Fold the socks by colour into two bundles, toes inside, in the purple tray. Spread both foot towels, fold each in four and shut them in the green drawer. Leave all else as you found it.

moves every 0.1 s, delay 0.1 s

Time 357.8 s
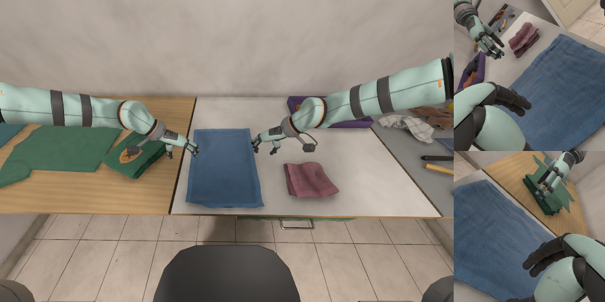C553 R536602334500600500403500525039t513513604i517565605m503566605e598511291 L463604331500600500400500490075t513504605i517417605m504417605e394523289 E500545

Re501505499 L500499499e498507500
R500499499 Le499506501
hold
hold
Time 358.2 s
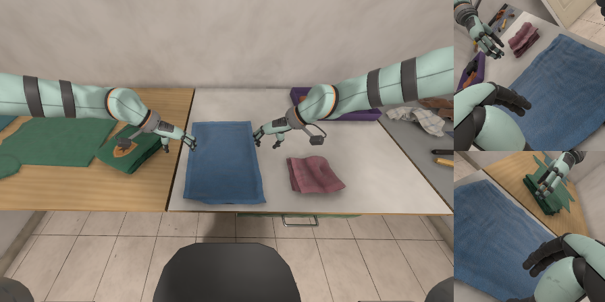C554 R535597331500600500403500525039t513513604i517565605m503566605e599507288 L463599329500600500400500490075t513504605i517417605m504417605e392519286 E500545

hold
hold
hold
L501499500
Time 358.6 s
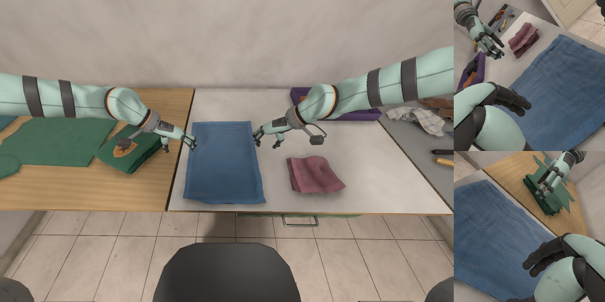C554 R535597332500600500403500525039t513513604i517565605m503566605e599507288 L463599329500600500400500490075t513504605i517417605m504417605e392520286 E500545

L506497503501499497500
L515493510504498493500
L525488520507495488500e507506509
L533482530510492483500e507510511
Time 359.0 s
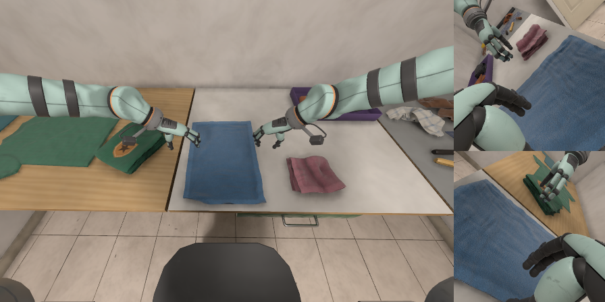C554 R535597332500600500403500525039t513513604i517565605m503566605e599507288 L470596334511599505402511487075t513504605i517417605m504417605e394521288 E500545

L538475541513487480500e508515513
L538469550515482478500e510519515
L532467557515476477500e511523516
L520468562513470478500e512527516
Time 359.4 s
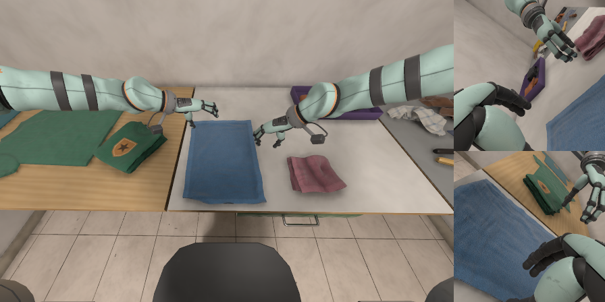C555 R535597331500600500403500525039t513513604i517565605m503566605e599506287 L487583356536588530417545468075t513504605i517417605m504417605e398527294 E500545

L505475563509465482500e512531515
L490488558503461487500e513535514
L478503549496459493500e513537512
L470519536488461498500e513537510
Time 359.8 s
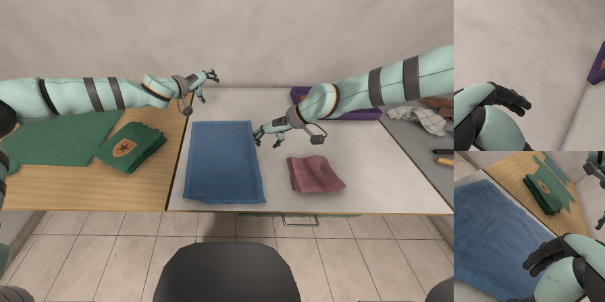C554 R535597331500600500403500525039t513513604i517565605m503566605e599507288 L484578383528580553455560433075t513504605i517417605m504417605e404540300 E500545

L468534519481466501500e513535508
L471541503476473504500e513532505
L477542491474480505500e513529504
L483539482474486504500e511525503
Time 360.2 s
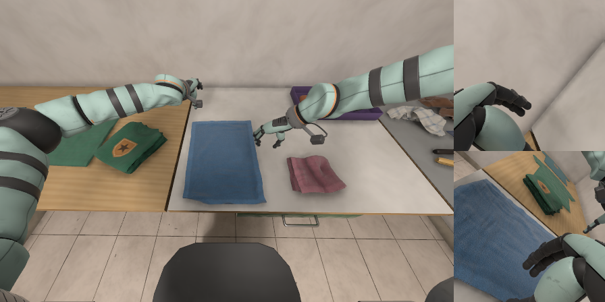C554 R535597331500600500403500525039t513513604i517565605m503566605e599507288 L471595386506595529487530405075t513504605i517417605m504417605e409553302 E500545

L489533479477491504500e509521501
L493523481482496503500e508515501
L496513487487498501500e506510501
L499505493
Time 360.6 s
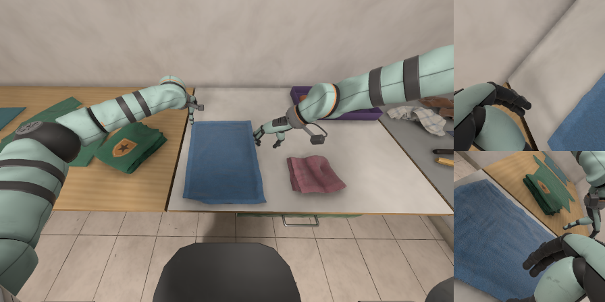C554 R535597331500600500403500525039t513513604i517565605m503566605e599506288 L467607377501600501495501400075t513504605i517417605m504417605e411560302 E500545

L500501497
L500499498500500501500
hold
L500498499500500500500
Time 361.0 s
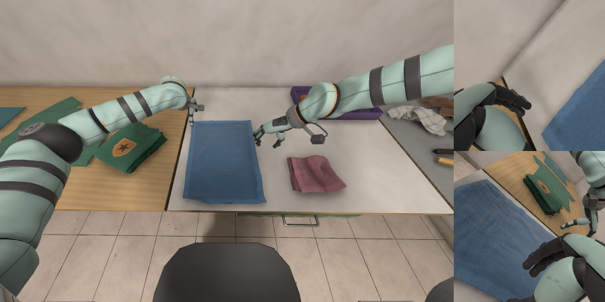C554 R535597331500600500403500525039t513513604i517565605m503566605e599506288 L467607377500600500495500400075t513504605i517417605m504417605e411560302 E500545

R498498500
R491496507503501503500
R478492519509503508500
R464487533514505512500e491515515
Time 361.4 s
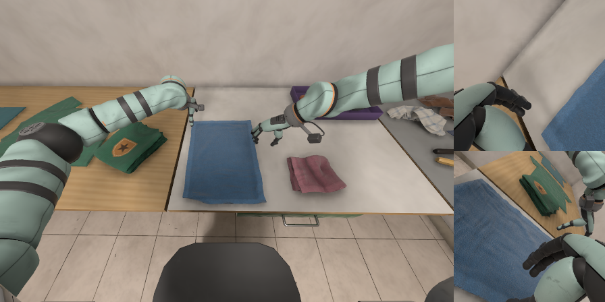C554 R530595336495600506404493527039t513513604i517565605m503566605e598508289 L467607377500600500495500400075t513504605i517417605m504417605e411560302 E500545

R453481545518509516500e488521519
R449474554520515519500
R454470560520522520500e488539522 Le502502501
R465470562517529519500e489547521
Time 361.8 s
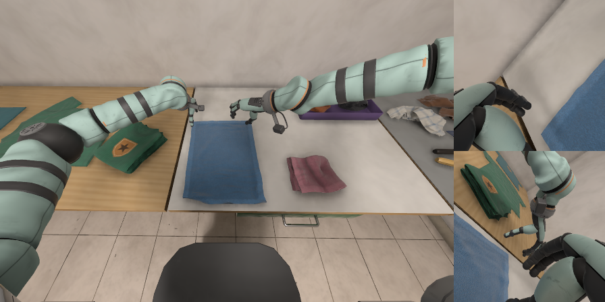C554 R509585360475590536417461540039t513513604i517565605m503566605e592519298 L467607377500600500495500400075t513504605i517417605m504417605e411560302 E500545

R484477560511535515500e488552519
R505491553502539511500e488556515
R521509541492539507500e488558511
R532527524483536502500e489557506
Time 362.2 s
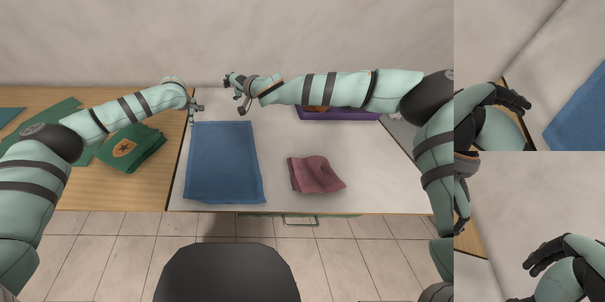C554 R510582384486585550457449575040t513513604i517565605m503566605e587541304 L467607377500600500495500400075t513504605i517417605m504417605e411560302 E500545

R535540508476530499500e489552502
R532544494472522498500e490545498
R526542485473515499500e492538496
R519534482478509499500e494529496
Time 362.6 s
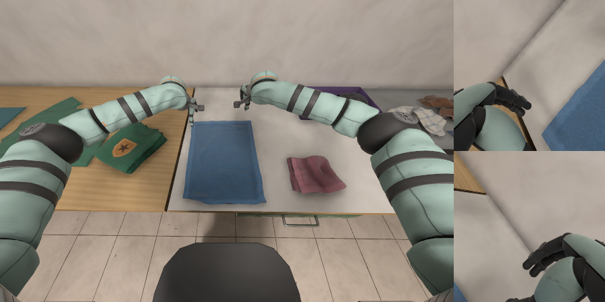C554 R523601382499599515487485598040t513513604i517565605m503566605e584560304 L467607377500600500495500400075t513504605i517417605m504417605e411560302 E500545

R512522486484504500500e495519497
R506510492492502500500e496509499
Re497503500
hold
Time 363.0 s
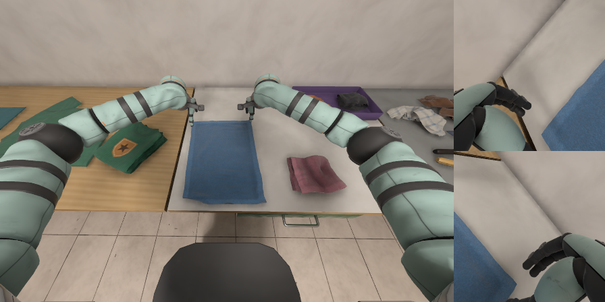C554 R527607378500600500491500600040t513513604i517565605m503566605e583565303 L467607377500600500495500400075t513504605i517417605m504417605e411560302 E500545

R500498499500500500500
hold
R500499499i500499500m500499500 L500500499t500496500i500505500m500505500
R500502500t500510499i500494499m500497499 L499502500t500490500i500511500m500511500
R500505501t500502500i500499500m500498500 L499505501t500489500i500512500m500512500
R500506501t500507500i500496500m500497500 L499507501t500490500i500511500m500512500
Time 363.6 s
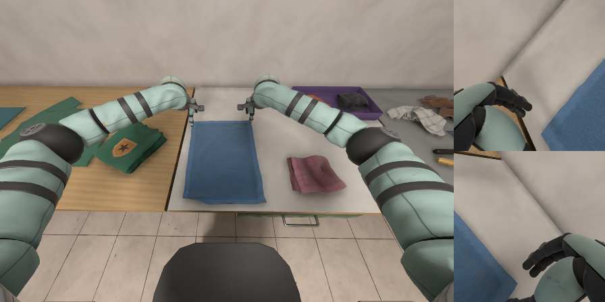C554 R527608379500600500491500600034t513517604i517563605m503564605e583566303 L467608377500600500495500400062t513498605i517424605m504424605e412561302 E500545

R501507501t502520495i500487498m500492499 L498507502t500490499i500512500m500512500
R501508502t500502500i500499500m500499500 L498507502t500490500i500505500m500505500
R501509502t500495501 L499508501t500492500i500505500m500505500
R501509501500500500500 L499508501t500497500i500503500m500503500
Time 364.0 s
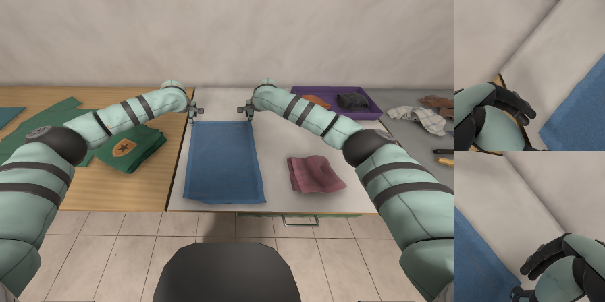C554 R527612380500600500491500600018t514527603i517557604m503560605e581568303 L466612378500600500495500400039t513487605i517435605m504435605e412563302 E500545

R500508500i500503501 L498508501i500502500m500501500
R500507500 L499507500t501487497i500510498m500505499
R500507500 L499507499t500497500i500502500m500501500
R501507499 L500507499t500501500i500499500
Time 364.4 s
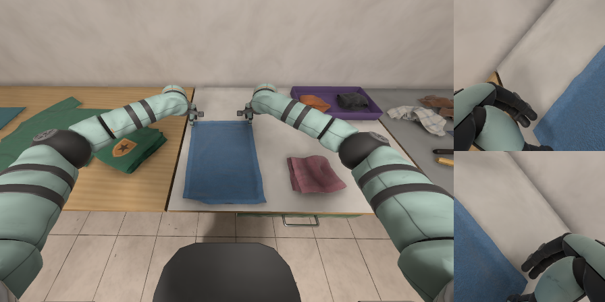C554 R527617381500600500491500600032t513518605i517562605m503562605e580570302 L466617379500600500495500400027t513480604i517441605m504439605e413565301 E500545

R501506498 L501506499t499505501
R500506498 L501505499
R500506499 L500505499
R500505499 L500505499
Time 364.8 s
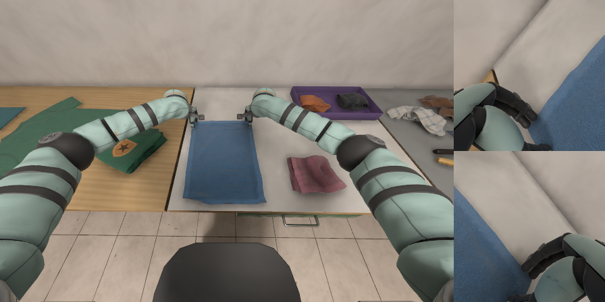C554 R527620381500600500491500600032t513517605i517562605m503562605e580571302 L466620379500600500495500400032t513483604i517438605m504439605e414567301 E500545

R500503498 L500503499
hold
R500500499t500499500 L500500498
L500500499i501500500
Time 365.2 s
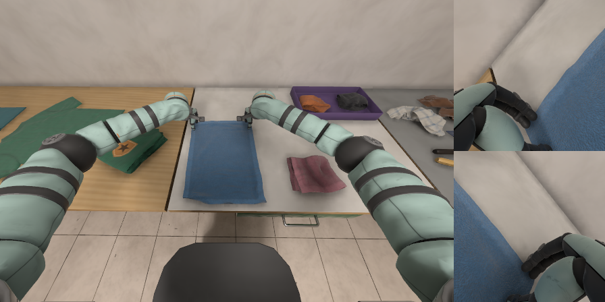C554 R527621381500600500491500600031t513518604i517562605m503562605e579572302 L466621380500600500495500400032t512482604i517438605m504438605e414568301 E500545

Lm499499500
Rt500505500i500495500m500496500 Lt500495500i500505500m500505500
R500500498 L500500498
Ri500494500m500496500
R500500498t500505500i500494500m500496501 L500500498t500495500i500505500m500505500
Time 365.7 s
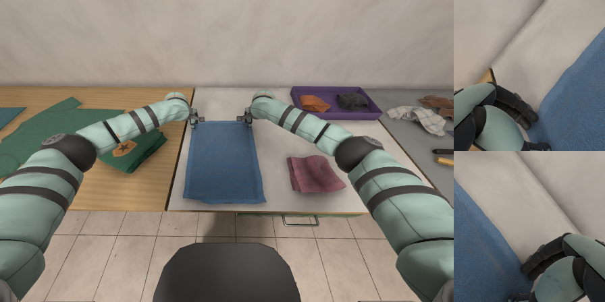C554 R527621381500600500491500600025t513521605i517557606m503559605e580572302 L466621379500600500495500400024t512479604i517442605m504443605e414568301 E500545

R500500497i500494500m500496501 L500500498i500505500m500505500
R500500497t500505500i500494500m500495500 L499500497t501495500i500505500
R501500497t500505500i500493500m500494500 L499500497t501495500i500505500m500505500
R501500497t500505500i500493500m500494500 L500500497t500495500i500505500m500505500
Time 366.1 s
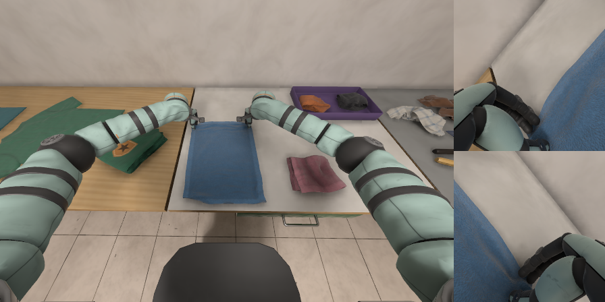C554 R527621380500600500491500600015t513525605i517551606m503553605e580572302 L466621379500600500495500400015t513475605i518447605m504448605e413568301 E500545

R500500497t500505500i500493499m500495500 L500500497t500495500i500505500
R500500497t500505500i500492499m500495500 L500500497t500495500i500506500m500505500
R501500497t500506500i500493499m500495500 L500500497t500494500i500506500m500505500
R501500497t500506500i500494499m500495500 Lt500494500i500506500m500505500
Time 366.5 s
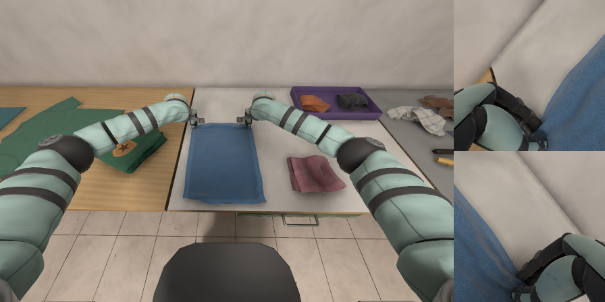C554 R527621379500600500491500600005t512529605i518545606m503547605e581572302 L466621378500600500495500400006t513471605i518453606m504453605e413568301 E500545

R501501497t500507499i500493498m500495500 L500500497t500493499i500507499m500505500
R500501497t500508499i500497499m500494499 Lt500492499i500507498m500506499
R500501497t500504499m500493499 L500501497t500492499i500505498m500506499
R501501497t501506499i499496499m500496499 Lt500496499i500503499m500507499
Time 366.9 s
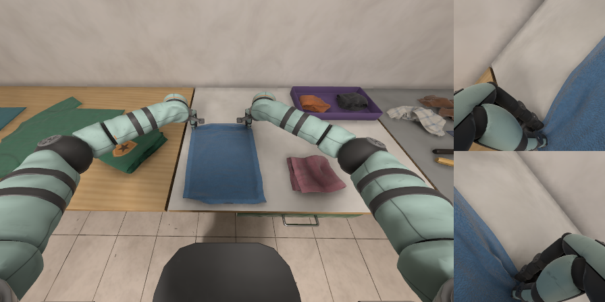C554 R527621378500600500491500600002t512529606i518544606m503544607e581572301 L466621377500600500495500400001t513469606i518455606m504456606e412568300 E500545

Rt502521492i498486494m501493496 Lt502481493i498513495m500507496
R501501498t505536483i497476488m501488493 L500501498t504466483i497523489m501512493
Rt507545471i496469480m502484489 Lt507456471i496531481m501516489
Rm501484490 Lm502515490
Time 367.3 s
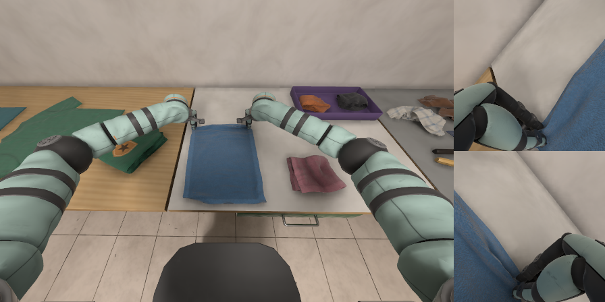C554 R527621378500600500491500600000t512530606i517543606m505543606e582572301 L466621377500600500495500400000t513468605i518456606m502459605e412568301 E500545

hold
Ri495470481 Li496530482
R501500500 L500499499
R501497502 L500497501t506458472
R500494503m502485491 L500495503
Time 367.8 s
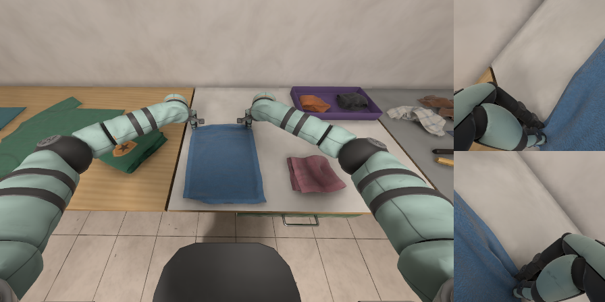C554 R527621378500600500491500600000t512531605i519543606m503542606e581572301 L466621377500600500495500400000t513467605i518456606m503459605e412568301 E500545

R500492504 L500492504
R500491504 L500490504
R500491503 L500491503
R501493501 L500493501
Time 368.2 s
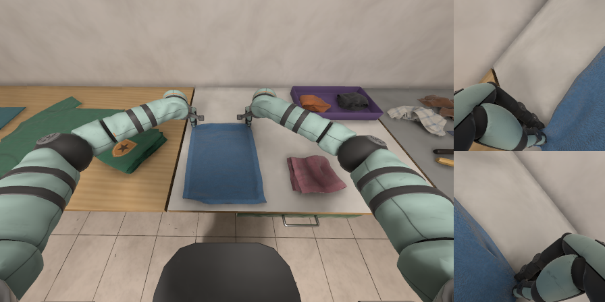C554 R527618380500600500491500600000t512531605i519543606m503542606e580570302 L466618379500600500495500400000t513467605i518456606m503459605e413566301 E500545

R501496500
hold
hold
hold
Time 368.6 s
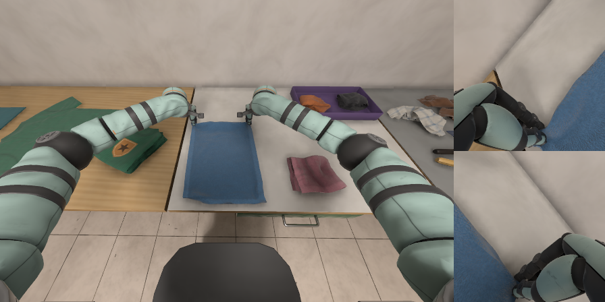C554 R527617381500600500491500600000t512531605i519543606m503542606e580570302 L466617379500600500495500400000t513467605i518456606m503459605e413566301 E500545

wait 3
R501499498
hold
hold
R500498502 L500498502
R500498504 L500498505
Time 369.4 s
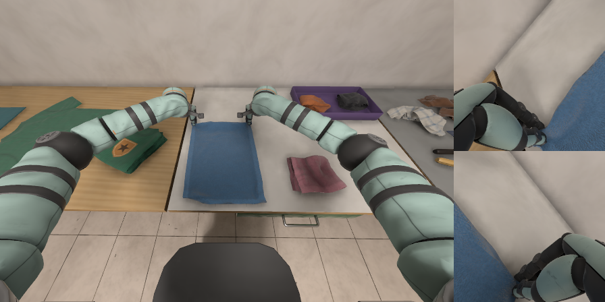C554 R527618381500600500491500600000t512531605i519543606m503542606e580570302 L466617379500600500495500400000t513467605i518456606m503459605e414566301 E500545

R500499506 L500499506
R500498507 L500499507
R500498507 L500498508
R500498508 L500498508
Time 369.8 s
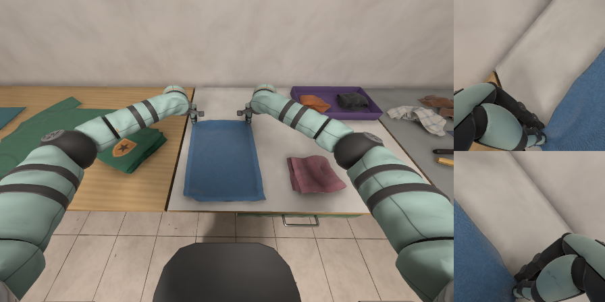C554 R527617384500600500491500600000t512531605i519543606m503542606e577569303 L466618383500600500495500400000t513467605i518456606m503459605e417566303 E500545

R500498508 L500498508
R500498507 L499498508
R500498507 L500498507
R500498507 L500498507
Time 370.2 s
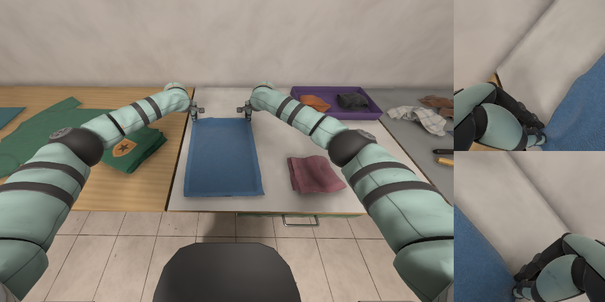C554 R527618388500600500491500600000t512531605i519543606m503542606e573568304 L466618387500600500495500400000t513467605i518456606m503459605e420565304 E500545

R500498506 L500498506
R500498504 L500498504
R500498502 L500498502
hold
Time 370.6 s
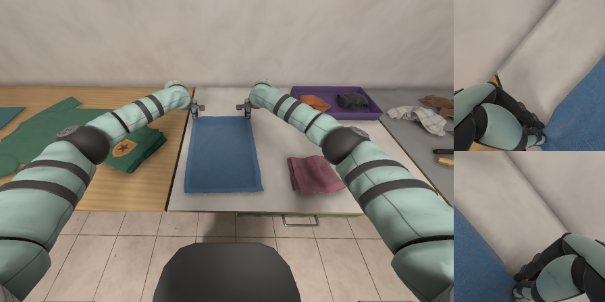C554 R527618391500600500491500600000t512531605i519543606m503542606e570567305 L466617390500600500495500400000t513467605i518456606m503459605e423565305 E500545

hold
hold
R501499498
R501499500 L500498500
R500498503 L500498503
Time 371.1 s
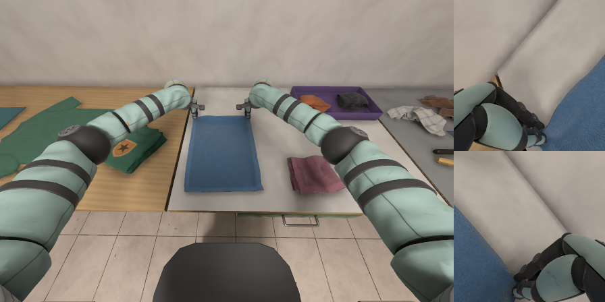C554 R527618392500600500491500600000t512531605i519543606m503542606e569567305 L466617390500600500495500400000t513467605i518456606m503459605e423565305 E500545

R500498505 L500498505
R500498506 L500498507
R500498506 L500498506
R500498504 L500499504
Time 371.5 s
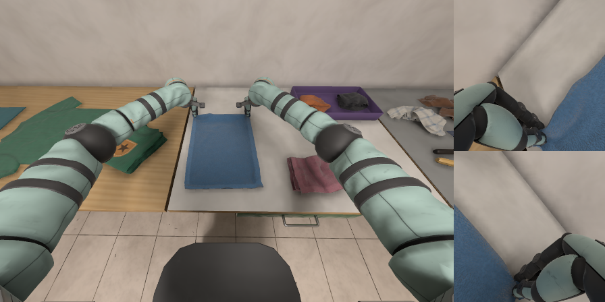C554 R527618395500600500491500600000t512531605i519543606m503542606e564566306 L466617394500600500495500400000t513467605i518456606m503459605e427564306 E500545

R501496500 L500497501
R500493497501500500500 L500493497501500500500
R501489494502500500500 L500489494502500500500
R501484491503500500500 L500485492503500500500
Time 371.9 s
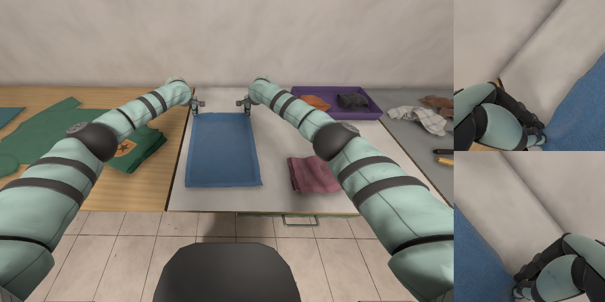C555 R527615395500600501491499600000t512531605i519543606m503542606e566565306 L465615394500600501495501400000t513467605i518456606m503459605e426564306 E500545

R501482490503500500500 L501482491503500500500e488492499
R501482490503500501500e515495499 L500481490503500500500e488492498
R501482488503500501500 L500481489503500500500e488495497
R501481486504500500500 L500482487504500500500e486496496
